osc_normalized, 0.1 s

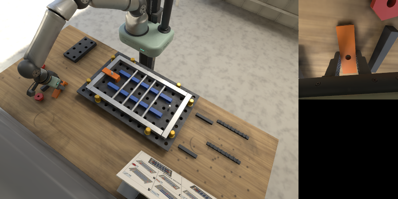R 646 -71 24, -27 -6 -96, 22 -98 0, 30. Base. Camera 829 557 807, -44 -22 -87, -55 83 7

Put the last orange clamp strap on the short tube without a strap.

[-0.003, -0.002, 0.018, 0.000, 0.000, 0.000, 1.00, 0.000, 0.000, 0.000]
